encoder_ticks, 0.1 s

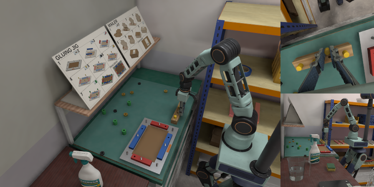R joints 4 22 -28 125 18 36 -42, 368 -184 70, 1 0 -100, 6 100 0, 16. Torso joints 366. Base. Camera 186 829 1010, 34 -71 -62, -91 -41 -3
2098,2302,1732,3470,2254,2460,1573,16,366,0,0,2048

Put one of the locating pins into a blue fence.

2088,2285,1722,3469,2240,2475,1586,0,366,0,0,2048
